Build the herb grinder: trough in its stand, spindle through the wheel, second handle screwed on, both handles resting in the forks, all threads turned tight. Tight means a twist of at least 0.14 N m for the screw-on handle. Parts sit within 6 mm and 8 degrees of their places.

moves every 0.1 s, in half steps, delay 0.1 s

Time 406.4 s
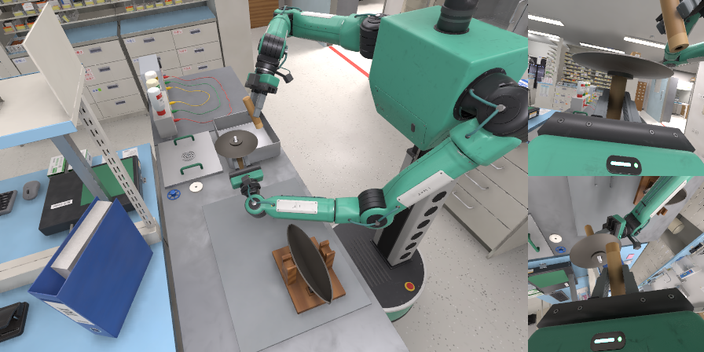C546 R481635447465574442567476430024e517607569 L466669447469461587594500534025e576682385

R454504481502476529500
R460504481501478526500
R468504484501482522500
R476504489501486515500
R486502493502490511500
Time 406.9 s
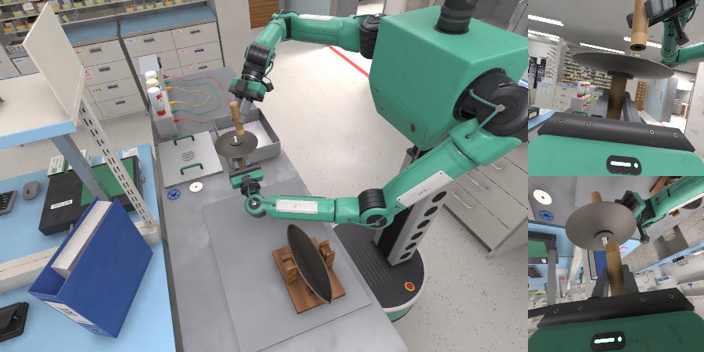C546 R469637442462566436584495445024e515609566 L466670447469461587594500534025e576682385

R493500495
R499500496501498504500
hold
hold
hold
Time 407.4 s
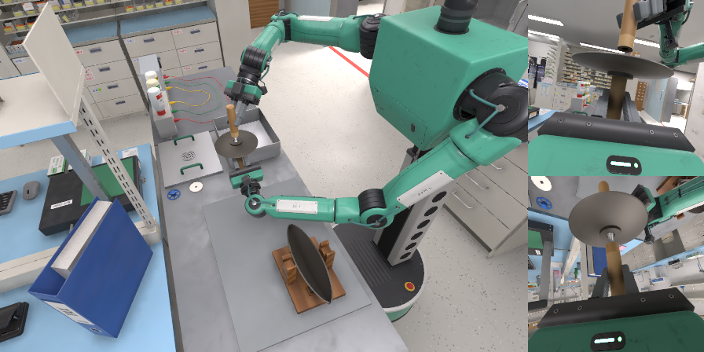C546 R466638441462565434586500450024e514610565 L466669447469461587594500534025e576682385

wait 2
R503500497
R503504497
R503508497
R503510497501500498500
R503510497
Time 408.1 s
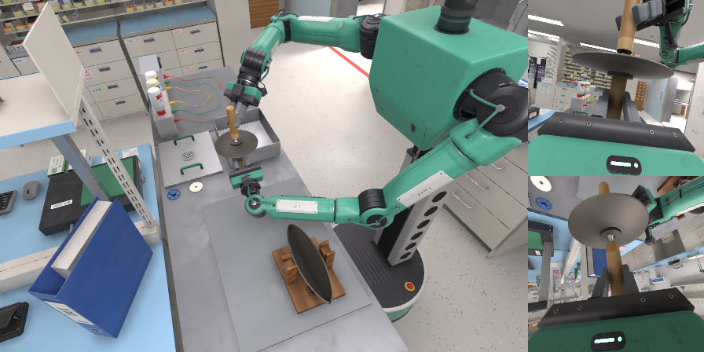C546 R465640441462565434586500450024e514611565 L466670447469461587594500534025e576682385

R503510499
R504510499
R504508499
hold
R505500498
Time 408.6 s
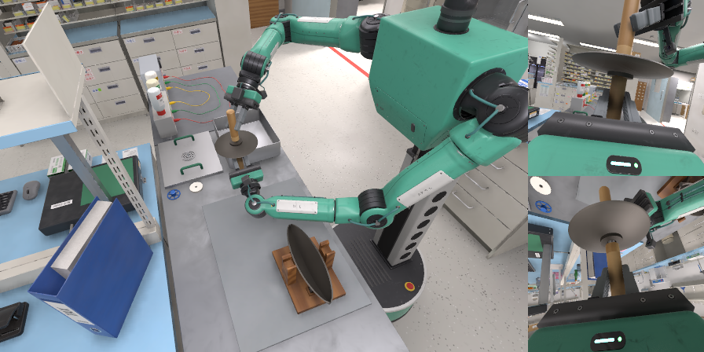C546 R465642441462565434586500450024e514612565 L466670447469461587594500534025e576682385

hold
hold
R503500497500500500520
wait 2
L504494499
R504496499502500501500
R506494500505500498500
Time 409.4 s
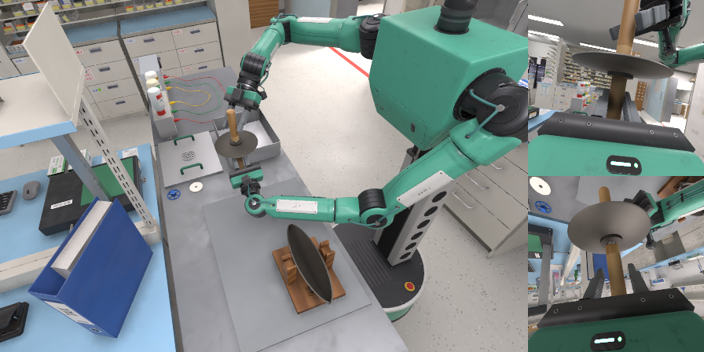C546 R465643440462565434586499450044e514612565 L466669447469461587594500534025e576682385

R507494498510498495500
R505494498516498491500
R504494499521498489500
R504492499524498485500e470472466
R504492499527498484500e467472456
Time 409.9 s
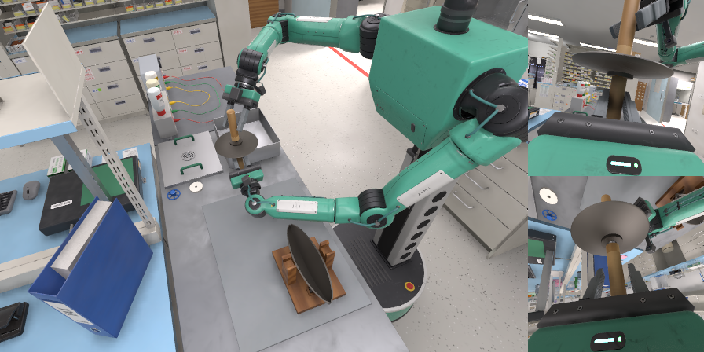C546 R465642441467574442587500451044e511610561 L466670447469461587594500534025e576682385

R506490500530496483500
R506490500531496484500
R506492500531496484500
R506490500529498485500
R506490500529498485500
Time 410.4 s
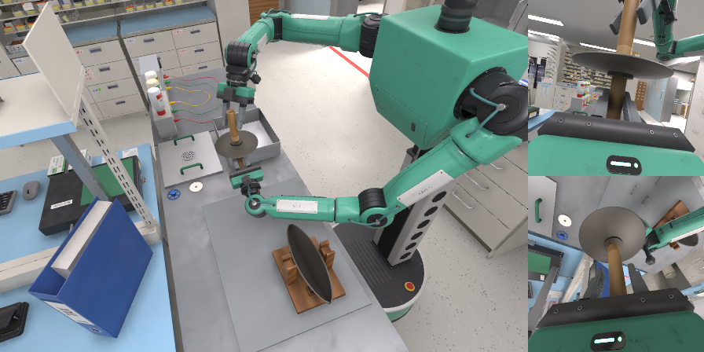C546 R466641441481591463588499453044e503603550 L466670447469461587594500534025e576681385

R506490500531498486500
R506488500531496486500
R506490500529496485500
R506490502526498486500
R506490502521498490500
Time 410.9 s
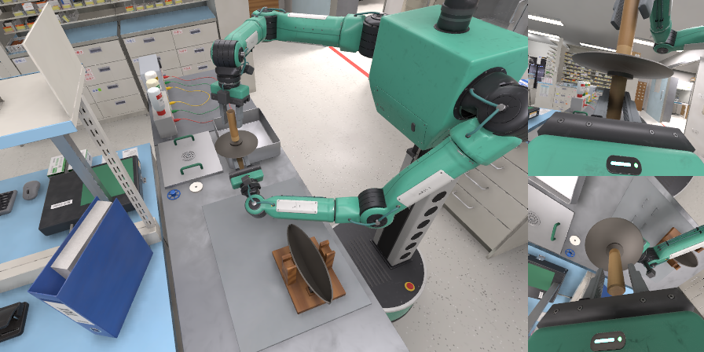C546 R466639442495599488589499455044e496597536 L466670447469461587594500534025e576681385

R506492500515498495500
R506496500510500497500
R504496499
hold
R505496498500498500500
